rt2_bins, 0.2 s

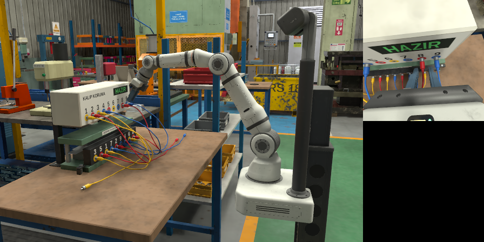R 753 -123 1130, 54 -3 -84, -7 -100 -1, 26. Base. Camera 54 1419 1381, 26 -94 -22, -96 -26 -1

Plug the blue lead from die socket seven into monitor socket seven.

0 107 106 135 128 128 109 195 128 128 128
